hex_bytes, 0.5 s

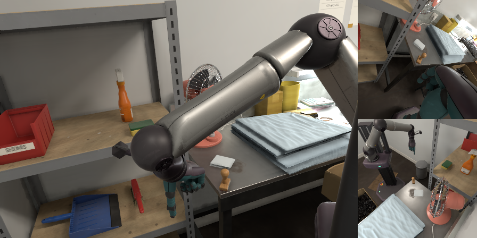R -28 394 453, -2 100 1, 42 0 91, 51, tips 15 2 124, 15 91 125, 6 44 74, -10 41 66, -22 39 60. Camera 1382, -3 38 93, 100 8 0

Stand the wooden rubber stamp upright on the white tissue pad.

6BCD9F8F4801A445D2D2381091A7E280F6E37E18008017E28007FF7E37FF8007E0
